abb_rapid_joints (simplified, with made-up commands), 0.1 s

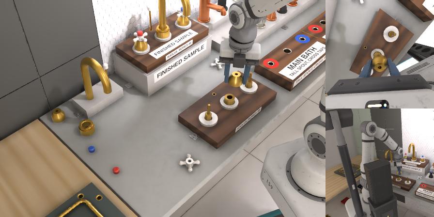R joints 78 5 133 1 43 -139, 136 -339 127, 1 1 -100, -87 49 0, 44. Torso joints 433. Base. Camera 620 414 894, -22 -67 -71, -94 34 -3
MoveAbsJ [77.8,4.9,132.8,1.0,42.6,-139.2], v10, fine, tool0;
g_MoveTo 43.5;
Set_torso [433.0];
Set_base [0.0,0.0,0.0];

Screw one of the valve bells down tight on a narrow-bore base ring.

MoveAbsJ [85.6,7.4,130.3,0.2,42.7,-156.4], v400, fine, tool0;
g_MoveTo 33.7;
Set_base [0.2,0.0,0.0];
